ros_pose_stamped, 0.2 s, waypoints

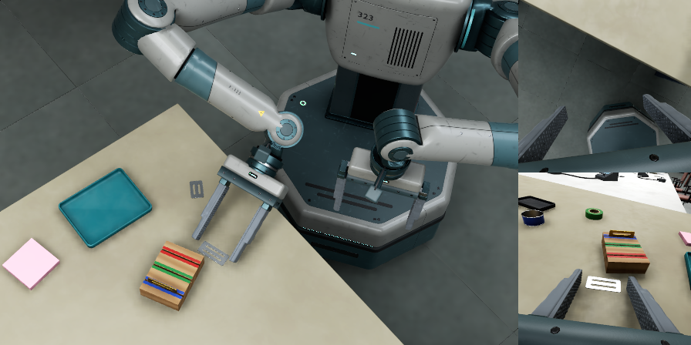R 712 -212 20, 85 -26 -47, -30 -96 -1, 76. L 594 63 93, 0 0 -100, 0 -100 0, 128. Camera 1441 28 1513, -52 -12 -85, -28 96 4
right_pose: {position: {x: 0.7125, y: -0.2122, z: 0.0196}, orientation: {x: 0.846, y: -0.129, z: 0.511, w: 0.075}}
right_gripper: {position: 0.0760}
left_pose: {position: {x: 0.5937, y: 0.0629, z: 0.0932}, orientation: {x: -1.000, y: 0.000, z: 0.001, w: 0.001}}
left_gripper: {position: 0.1280}

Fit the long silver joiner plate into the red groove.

right_pose: {position: {x: 0.7125, y: -0.2123, z: 0.0141}, orientation: {x: 0.847, y: -0.129, z: 0.511, w: 0.075}}
left_pose: {position: {x: 0.5938, y: 0.0631, z: 0.0930}, orientation: {x: -1.000, y: 0.000, z: 0.001, w: 0.001}}
